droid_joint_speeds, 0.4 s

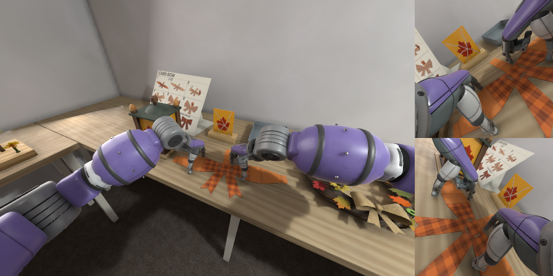R joints 116 47 -92 110 51 -60 56, 573 -112 15, 2 0 -100, 96 29 2, 49, tips 14 3 124, 14 90 125, 6 44 75, -10 40 66. L joints 94 28 -58 95 47 -73 28, 609 40 13, 1 0 -100, -88 47 -1, 61, tips 15 4 124, 15 -99 125, 6 -44 74, -10 -41 66. Torso joints 304. Base. Camera 206 0 404, 83 0 -56, 0 -100 0

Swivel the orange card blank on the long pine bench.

[0.02, -0.10, 0.00, -0.20, 0.26, 0.23, -0.54, 0.50, 0.000, 0.000, 0.000, 0.000, 0.000, 0.000, 0.000, 0.000, 0.000, 0.000, 0.000, 0.000, -0.11, 0.13, 0.04, 0.33, -0.27, -0.26, 0.53, 0.37, 0.000, 0.000, 0.000, 0.003, 0.001, 0.000, 0.000, 0.000, 0.000, 0.000, 0.000, 0.000, 0.000, 0.000, 0.000, 0.000]
